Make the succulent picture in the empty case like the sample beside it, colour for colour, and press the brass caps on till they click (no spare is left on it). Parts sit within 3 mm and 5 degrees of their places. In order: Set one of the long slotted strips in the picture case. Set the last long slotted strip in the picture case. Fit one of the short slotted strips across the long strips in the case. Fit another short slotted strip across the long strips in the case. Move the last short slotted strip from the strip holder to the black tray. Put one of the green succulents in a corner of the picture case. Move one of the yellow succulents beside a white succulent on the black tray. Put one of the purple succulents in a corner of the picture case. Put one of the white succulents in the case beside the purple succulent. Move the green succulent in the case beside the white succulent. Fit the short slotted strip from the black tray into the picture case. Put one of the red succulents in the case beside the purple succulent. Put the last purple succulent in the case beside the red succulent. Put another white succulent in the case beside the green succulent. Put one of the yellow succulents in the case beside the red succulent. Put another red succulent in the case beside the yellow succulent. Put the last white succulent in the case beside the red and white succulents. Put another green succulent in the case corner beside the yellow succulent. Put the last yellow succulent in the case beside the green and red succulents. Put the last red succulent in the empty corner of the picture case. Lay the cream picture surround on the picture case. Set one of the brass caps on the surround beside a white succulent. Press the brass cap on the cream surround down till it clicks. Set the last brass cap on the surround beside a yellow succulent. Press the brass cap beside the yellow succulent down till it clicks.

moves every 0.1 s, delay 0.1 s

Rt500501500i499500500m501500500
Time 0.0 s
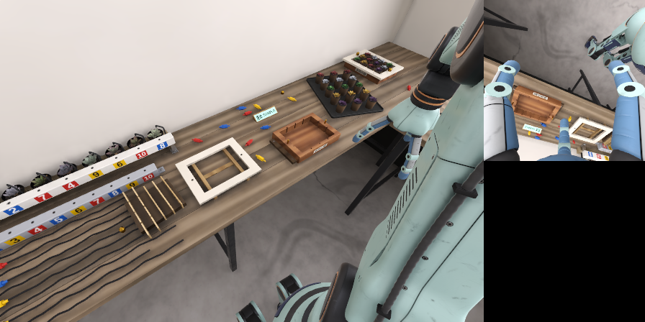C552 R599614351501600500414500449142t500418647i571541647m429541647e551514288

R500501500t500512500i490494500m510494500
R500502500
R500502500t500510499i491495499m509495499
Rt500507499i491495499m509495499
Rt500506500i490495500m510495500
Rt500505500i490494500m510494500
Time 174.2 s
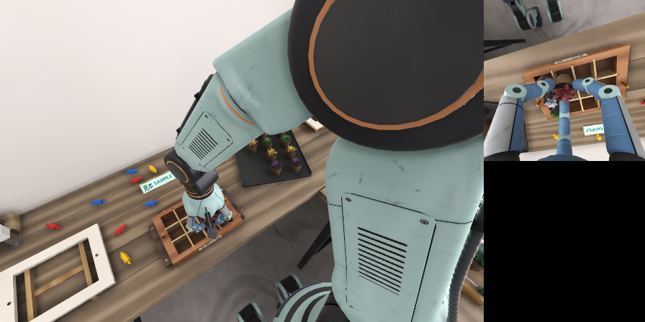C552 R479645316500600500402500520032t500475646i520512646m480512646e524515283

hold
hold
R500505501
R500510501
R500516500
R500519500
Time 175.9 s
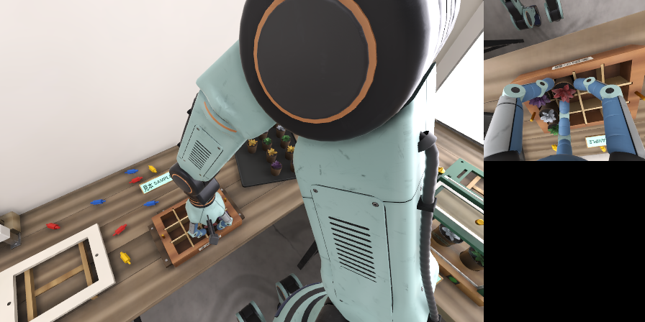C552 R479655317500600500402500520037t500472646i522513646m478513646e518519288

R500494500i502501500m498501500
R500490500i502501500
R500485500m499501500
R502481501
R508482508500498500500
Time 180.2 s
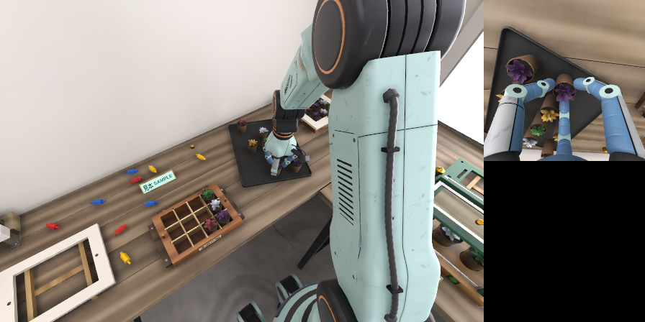C552 R532656369500600500402500481035t500475647i522513647m478513647e535527312

Rt500508497i490494495m510494495
Ri489494495m510494496
R500499500t500508497
R500494500
R500486500
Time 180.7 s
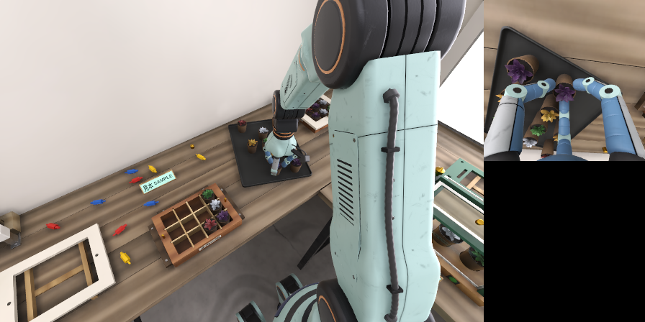C552 R532656369500600500402500481033t500475646i521512646m479512646e535527312

R500474500
R498466499
R492461494500501501500
R484462488500503501500
R473475479499505500500
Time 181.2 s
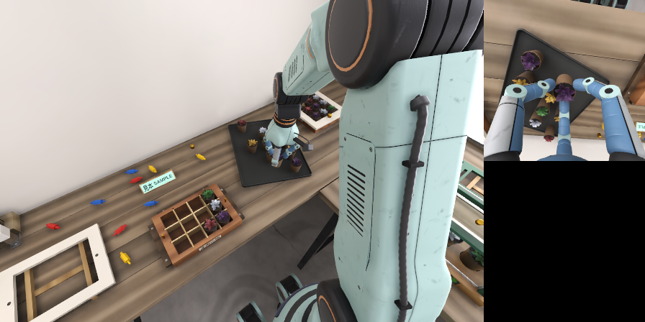C552 R530641368500600501402500482032t500476646i521512646m479512646e536521302

R464491473499507500500
R460499470499508500500
R459500469500508500500
R459500469500508500500
R460501469499508500500
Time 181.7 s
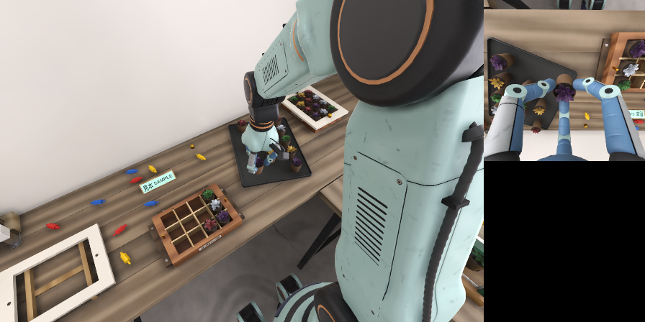C552 R511635354500600501400500494032t500476646i521512646m479512646e533516290

R460500470499508501500
R460500470499508501500
R460500470499508501500
R459501469500507501500
R461502471500508500500
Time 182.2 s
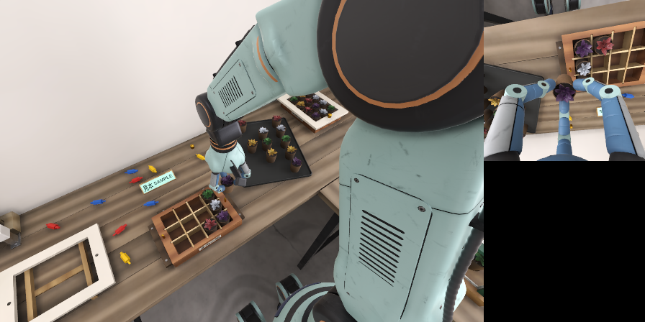C552 R489635338500600500400500510032t500476646i521512646m479512646e529515285

R463506472499508500500
R473515481499505501500
R485524490i491493496
R494526496
R499523499
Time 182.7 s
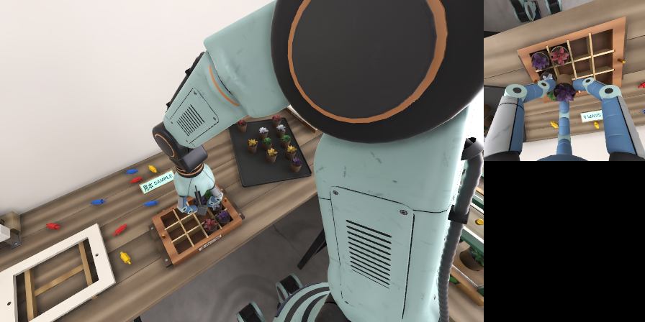C552 R473641326500600500402500519032t500476646i521512646m479512646e521517286

R500522500
R500522500
R500518501
R501513501
R501507500
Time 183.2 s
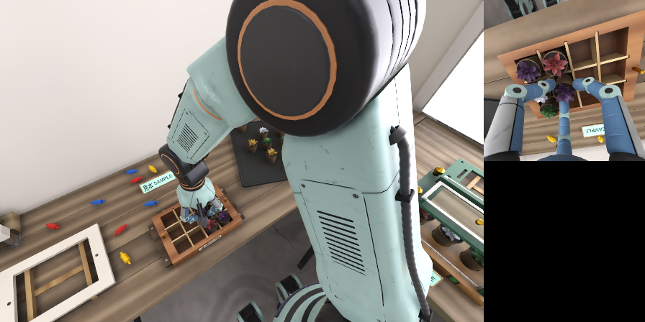C552 R472653326500600500402500519032t500475646i521512646m479512646e515521292

hold
hold
R500500500
Rt500506498i492496497m507495497
R500501500t500502499i497498499m502498499
Rt500499500i501500500m499501500
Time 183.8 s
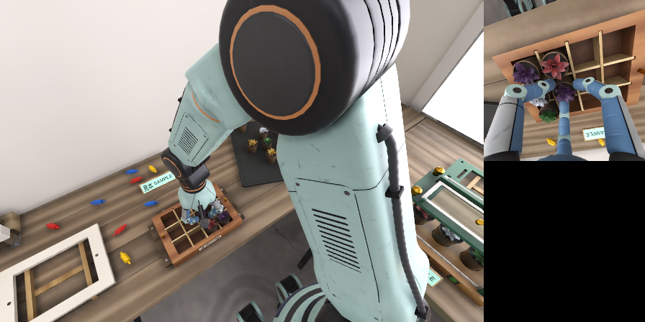C552 R473655326500600500402500519033t500475646i521512646m479512646e514522293

Rt500497500i503501500m497502500
R500500500t500497500i503501500
R500499500
R500497500i502501500m499501500
R500494500t500499500i501501500m499501500
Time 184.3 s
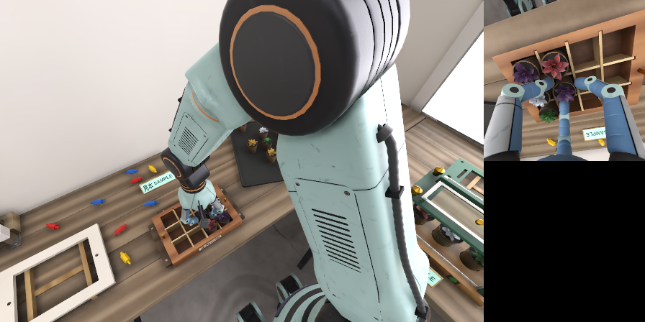C552 R473655326500600500402500519040t500472646i524513646m476514646e514522293

R500490500i501501500
R500485500
R501482502
R506482511
R513485523m499500500
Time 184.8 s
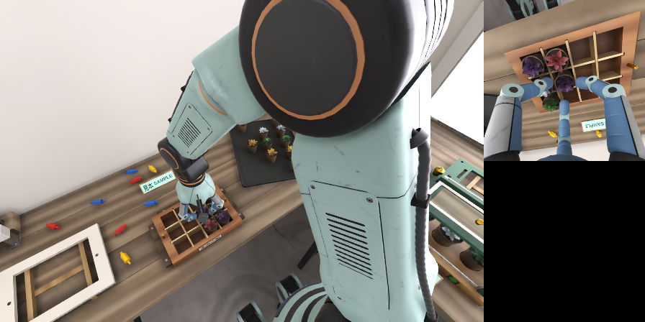C552 R473647327500600500402500519042t500471646i525514646m475515646e518520290

R519491535
R524498543
R526501546
R526501547
R526501545
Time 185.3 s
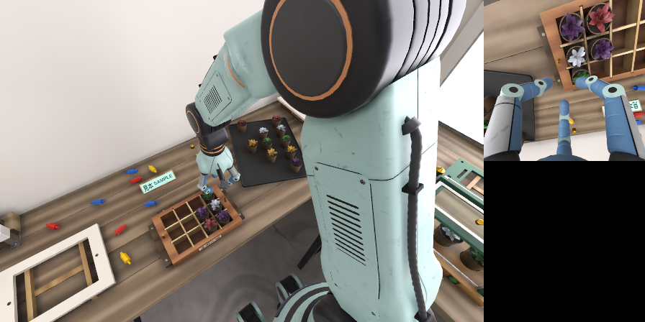C552 R485644347499600499402500519042t500471646i525514646m474515646e522520295

R527501546
R527501546
R525502546
R525502546
R526501546
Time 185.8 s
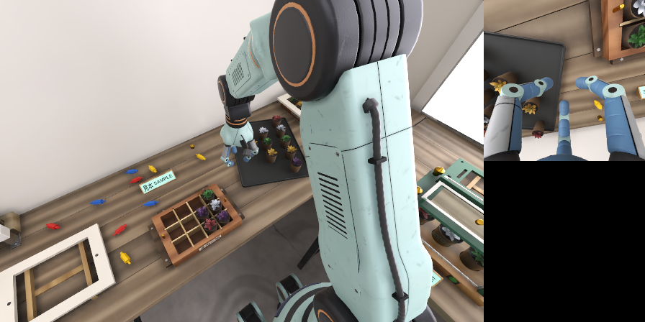C552 R499645372500600499402500519043t500471646i525514646m474515646e524527307

R527501547
R526501546
R526501546
R525501545
R525501544
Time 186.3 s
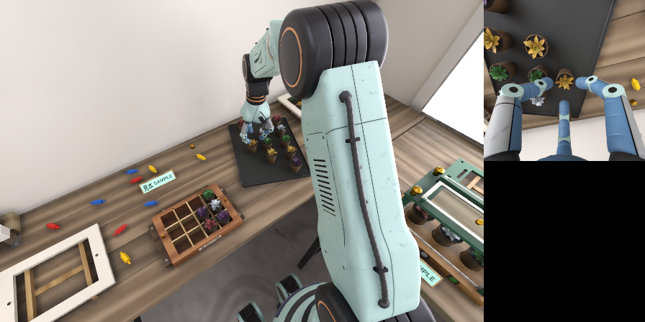C552 R514646397500600499402500519043t500471646i525514646m474515646e528537322

R522501539
R515503528
R509504517
R504503508
hold
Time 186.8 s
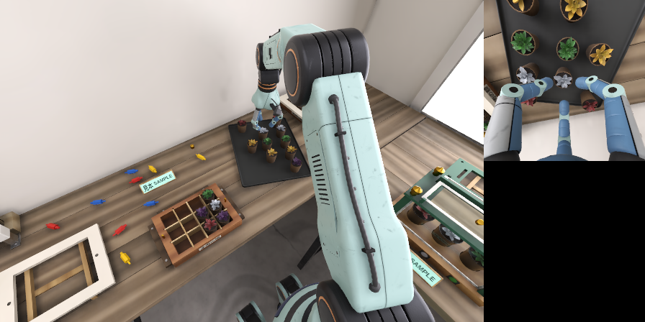C552 R523647412500600499402500519043t500471646i525514646m474515646e533549333

hold
hold
hold
R501504499t500498500i502501500m498501500
R501509498
R501515498
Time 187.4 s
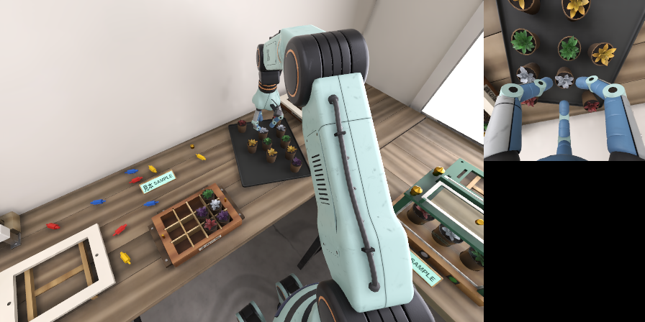C552 R523648412500600500402500519044t500470646i526515646m473515646e533549333

R500518499i501501500
R500516499
R500512500
hold
R500502500
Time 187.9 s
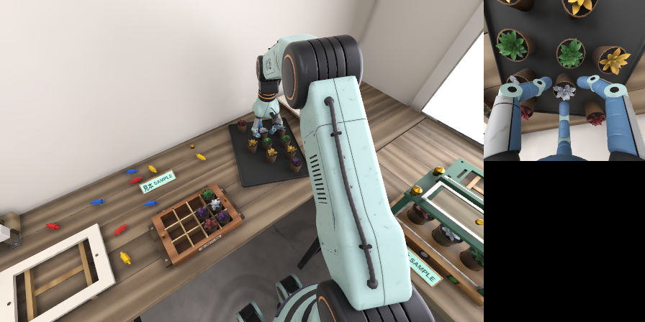C552 R523656412500600500402500519047t500469646i528516646m472516646e532552335

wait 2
Rt500504500i496498500m504498500
hold
Rt500504500i496498500
Rt500504500i496498500m504498500
Rt500504500i496498500
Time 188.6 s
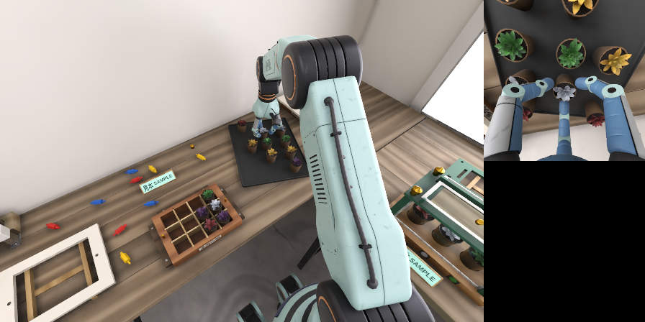C552 R523656412500600500402500519039t500473646i524514646m476514646e532552335

Rt500504500i496498500m504498500
Rt500501500i498499499m502499499
Rt500503498i494496497m506497497
Rt500507497i490494495m510494496
Rt500508497i489494496m510494496
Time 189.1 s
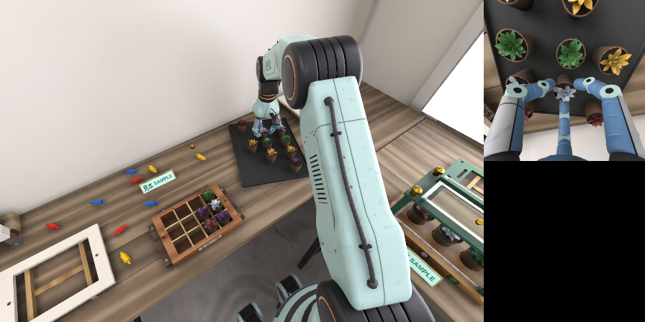C552 R523656412500600500402500519034t500475646i522512646m478512646e532552335

R500498500i490494496
R500492500
R500483500
R500471500
R499462498
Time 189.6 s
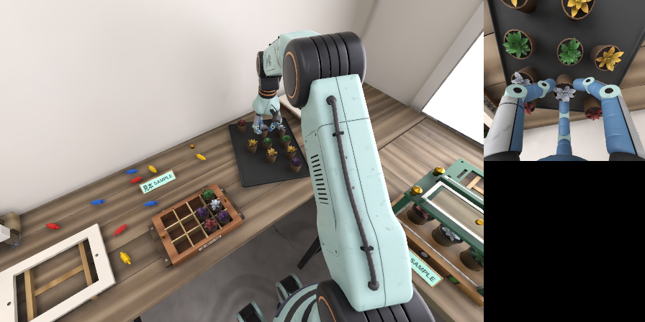C552 R523651412500600500402500519033t500476646i521512646m479512646e533551334

R492459488
R483466475
R474479464
R469493458
R467500455
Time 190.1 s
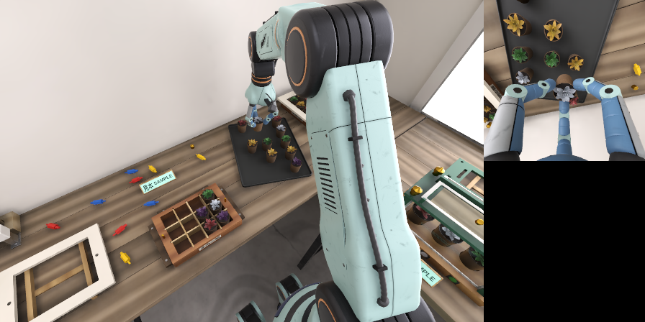C552 R515635400500600500402500519033t500476646i521512646m479512646e531538323

R467501454
R467500455
R467500454
R468500455
R467500455
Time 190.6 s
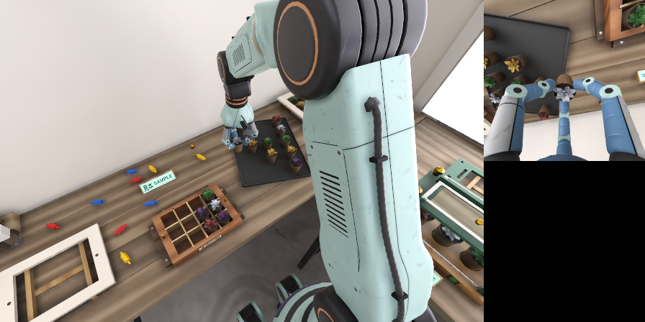C552 R497635376500600501402500519033t500476646i521512646m479512646e525527308

R467500455
R468500455
R468500455
R468500455
R467501455
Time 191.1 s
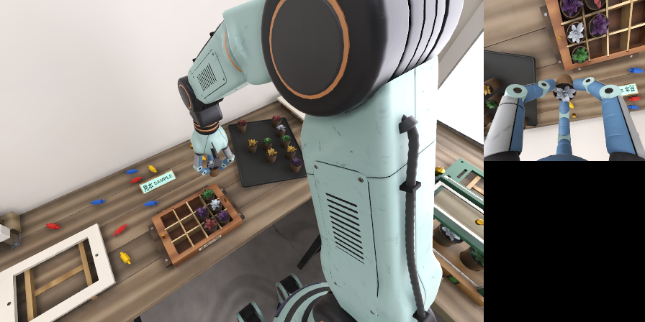C552 R479635351500600501402500519032t500476646i521512646m479512646e522521296

R468504457
R477515469
R487525483
R494527493
R499524498
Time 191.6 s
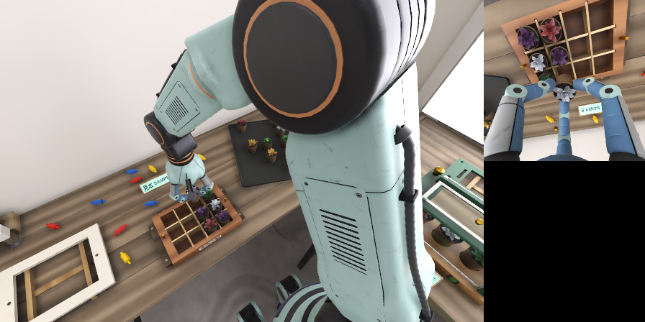C552 R466643335500600500402500519032t500476646i521512646m479512646e517521291

R500522500
R500522500500501500500
R500518500
R500514500
R500507500
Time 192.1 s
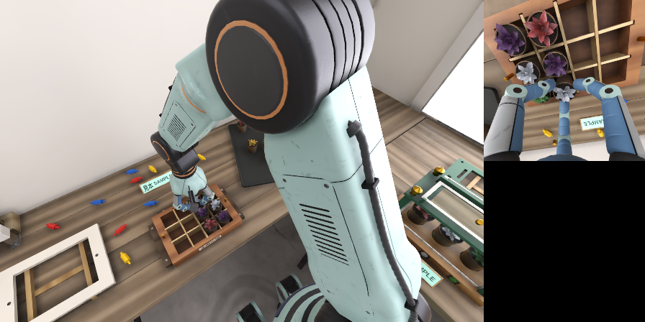C552 R466654335500600500402500520032t500476646i521512646m479512646e511525296

R501502500
hold
hold
R501500500
R502499499
hold
